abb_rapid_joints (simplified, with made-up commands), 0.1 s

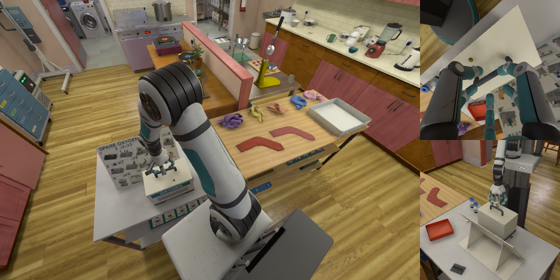R joints -10 28 121 -1 31 26, 499 75 262, 0 -1 -100, 96 -26 0, 53, tips 0 -35 146, 34 -11 146, 21 28 146, -20 28 146, -33 -11 146. Torso joints 896. Base. Camera 2 141 1018, 50 -40 -77, -62 -79 0
MoveAbsJ [-9.7,27.7,120.7,-0.7,31.5,25.6], v10, fine, tool0;
g_MoveTo 53.4;
Set_thumb [0.0,-34.6,146.2];
Set_index [33.6,-11.1,146.1];
Set_middle [20.6,28.5,146.3];
Set_ring [-20.3,27.8,146.3];
Set_little [-32.9,-10.7,146.1];
Set_torso [896.4];
Set_base [0.0,0.0,0.0];

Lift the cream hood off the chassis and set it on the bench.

MoveAbsJ [-9.5,31.9,120.1,-0.4,27.8,25.0], v200, fine, tool0;
g_MoveTo 53.5;
Set_thumb [0.0,-34.3,146.2];
Set_index [33.0,-11.0,146.0];
Set_middle [20.4,28.0,146.2];
Set_ring [-20.2,27.6,146.2];
Set_little [-32.8,-10.7,146.1];
